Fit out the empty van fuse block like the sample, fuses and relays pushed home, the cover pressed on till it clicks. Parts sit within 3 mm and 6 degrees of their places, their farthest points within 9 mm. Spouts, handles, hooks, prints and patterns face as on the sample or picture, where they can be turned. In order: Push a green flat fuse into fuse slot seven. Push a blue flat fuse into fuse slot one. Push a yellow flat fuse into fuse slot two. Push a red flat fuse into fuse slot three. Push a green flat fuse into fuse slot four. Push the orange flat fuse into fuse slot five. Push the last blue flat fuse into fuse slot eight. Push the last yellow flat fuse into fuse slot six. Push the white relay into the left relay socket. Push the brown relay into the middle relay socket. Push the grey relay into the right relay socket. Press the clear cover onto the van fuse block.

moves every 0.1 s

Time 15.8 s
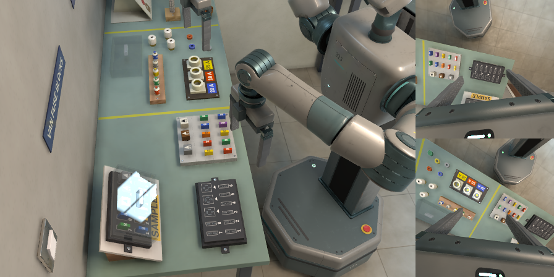C551 R492720534500600500546500411128e539645605 L528724423500600500546500411128e595670372

R502499500 L502499500
R500500507e495509507 L499503506500501500500
R497501519e493520519 L495510515500503500500
R493502536e495528531 L489519529500505500500
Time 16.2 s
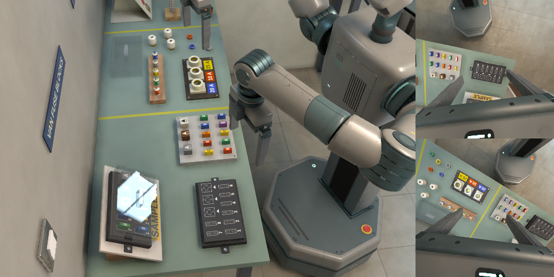C551 R492720538500600500546500411128e539647608 L527726425500600500544500410128e593670373

R489504552 L483527542500507500500
R487505561 L480532551500508500500
R486505565e512528537 L479534554500509500500
R487505565 L479534553500509501500
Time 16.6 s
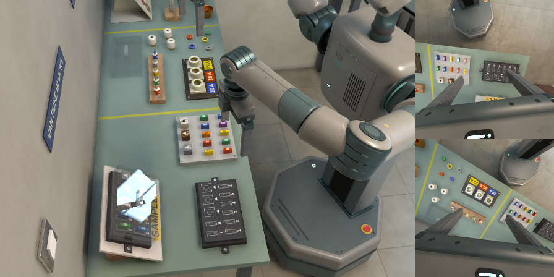C551 R486722558500600499546499411128e541658622 L520737442501600500535499406128e581674381

R487504564 L479534552500509501500e462516537
R489504556 L479534552501509501500e463517538
R491503546 L479535553501509501500e464518541
R494501530 L479535553501509501500
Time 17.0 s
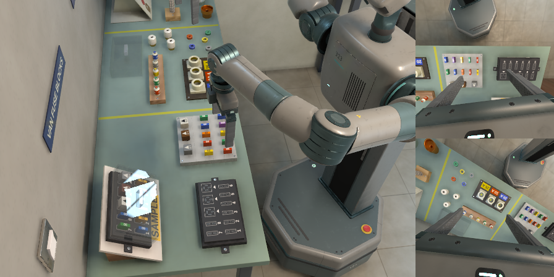C551 R482724577500600499546499411128e544669633 L512749461500600500525500403128e568680394

R498500515 L480535552500508501500
L480533550500508501500
R502498500 L481531548500508500500
L484526540501507501500
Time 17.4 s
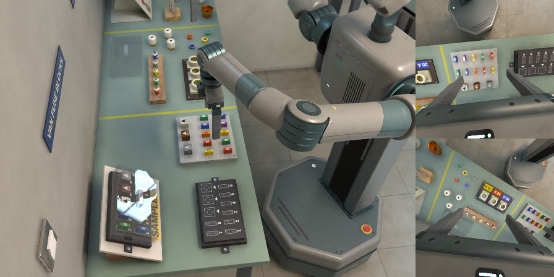C551 R481724579500600500546500411128e545671634 L504761478501600499516499401128e558687409

L489519531501505501500
L493511519501503501500
L497506511500502501500
hold
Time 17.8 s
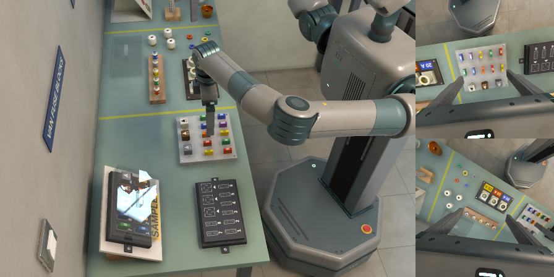C551 R481724579500600500546500411128e545670634 L501765485500600500512500401128e553692417

L501501502
hold
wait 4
R503498499 L502498499
L503497499
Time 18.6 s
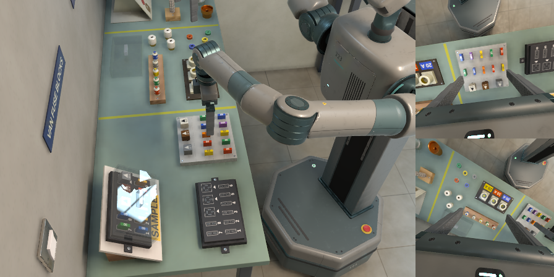C551 R481724579500600500546500411128e545670634 L501765485500600500511500401128e553692418

R503497499
L502498499
R502498500
hold
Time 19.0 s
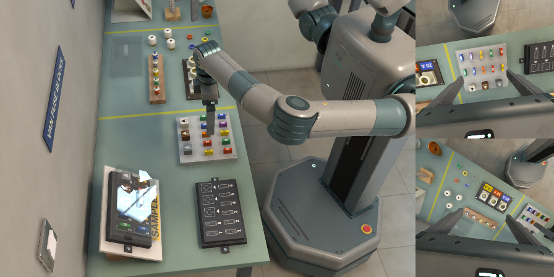C551 R482724579500600500546500411128e545670634 L501765485500600500511500401128e553691417

hold
L511503496500500500460
L521508491500500500460
L534516484500500500460e509501473
L540522480500500500460e511504468
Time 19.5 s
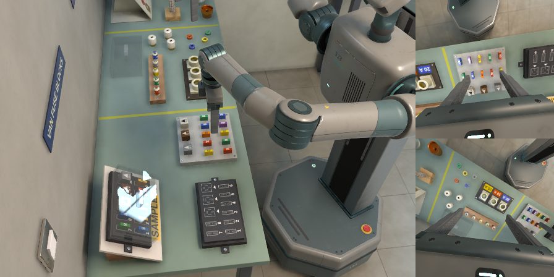C551 R482724579500600500546500411128e545670634 L507768483500600500511500401088e555692412

L536530483500500500460e508510473
L526535488500500499460e503517482
L514531495500500499460
L506524498500500499460
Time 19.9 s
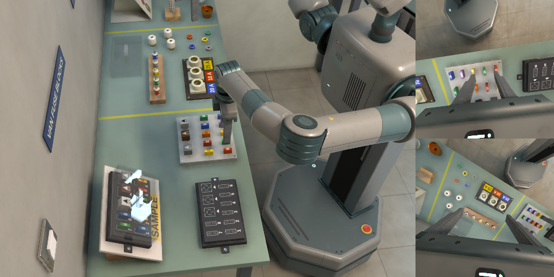C551 R482723579500600500546500411128e545670634 L517779478500600500511500401048e557695405

L502514500500500500474
L502508500
L502503499
hold
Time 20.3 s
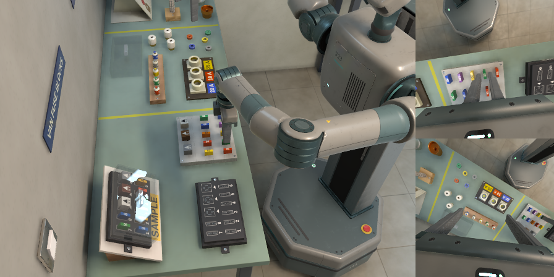C551 R482724579500600500546500411128e545670634 L517783478500600500511500401022e556698405

hold
hold
L501507500
L501514500
L502518499
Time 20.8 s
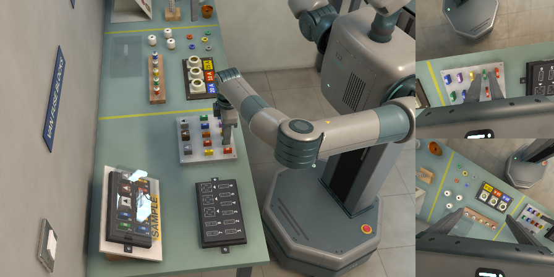C551 R482724579500600500546500411128e545670634 L517785478500600500511500401022e556699405

L501515499
L502510500
hold
hold
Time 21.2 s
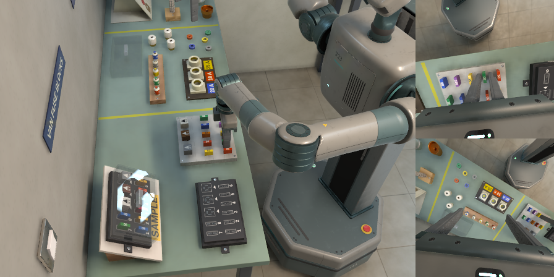C551 R482724579500600500546500411128e545670634 L517789478500600500511500401022e556702405

L501499499500500500478
hold
L501499499
hold
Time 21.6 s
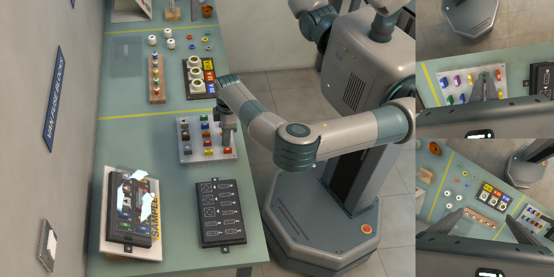C551 R482724579500600500546500411128e545670634 L517789478500600500511500401008e556702405

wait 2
L501485500
L501471498500499500500
L500454491500491501500
L499451481500480500500e514468487
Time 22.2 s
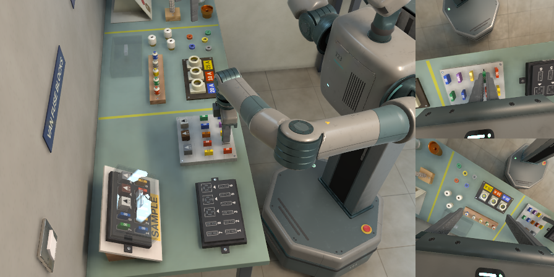C551 R482724579500600500546500411128e545670634 L517782477500600500514500401008e557698404

L497462468500467500500
L496479458501458500500
L495493452500452500500
L494498450500450500500
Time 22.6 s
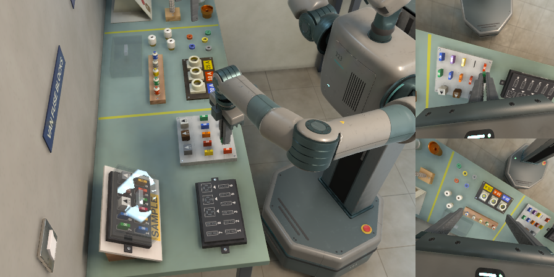C551 R482724579500600500546500411128e545670634 L515772465500600500555500417008e563690396

L494499451500450500500e517493476
L494499452500450500500e518492477
L494499452499450500500
L495499451499450500500
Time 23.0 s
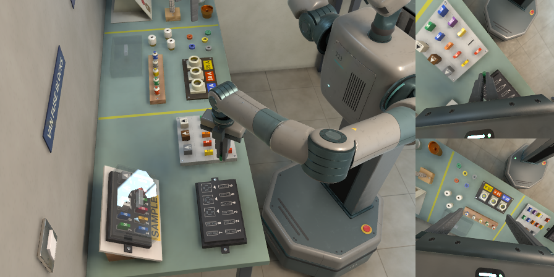C551 R482724579500600500546500411128e545670635 L513772448500600500593500463008e570687387

L494499451500450500500
L494499450500449501500
L494499451500449501500e516495484
L494499451499449500500e515494486
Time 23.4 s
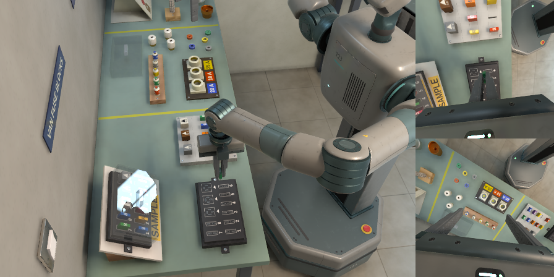C551 R482724579500600500546500411128e545670634 L510772431500600500597500522008e576686380

L494499451499450500500e513495488
L494499451499450500500e512498488
L495499451500450501500e511499489
L494499451500450501500e511499490
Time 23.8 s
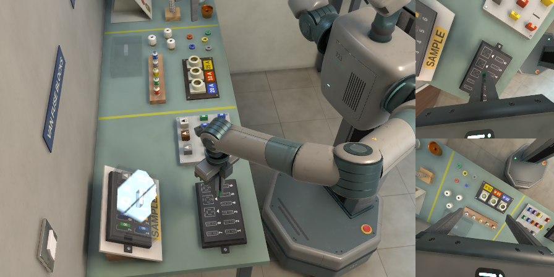C551 R482724579500600500546500411128e545670635 L508772414500600500568500574008e581685375

L494499451500450501500e509499492
L495500452500450500500
L495506454499453500500
L496514459499458500500
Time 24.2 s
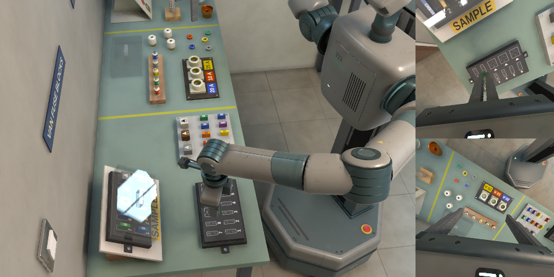C551 R482724579500600500546500411128e545670635 L506773398500600500514500599008e585684372

L497521472499471500500
L499522486
L500518496500495501500
L501511500
